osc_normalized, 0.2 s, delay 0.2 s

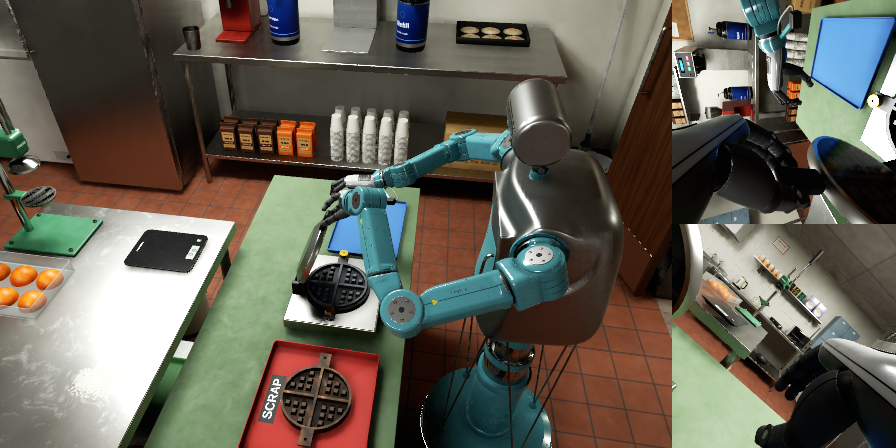R 571 -258 184, 50 0 -86, 86 0 50, 42, tips 16 18 125, 21 75 126, 4 75 125. L 569 -1 322, 70 0 -71, -1 100 0, 29, tips 18 -29 127, 25 -66 125, 4 -80 125. Base. Camera 328 1083 1221, 15 -75 -64, -98 -18 -2

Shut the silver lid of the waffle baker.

[0.000, 0.000, 0.000, 0.000, 0.000, 0.000, 0.13, 0.000, 0.000, 0.000, 0.000, 0.000, 0.000, 0.000, 0.000, 0.000, -0.220, 0.000, -0.182, 0.001, 0.056, 0.002, 0.71, 0.000, 0.000, 0.000, 0.000, 0.000, 0.000, 0.000, 0.000, 0.000, 0.000, 0.000, 0.000]
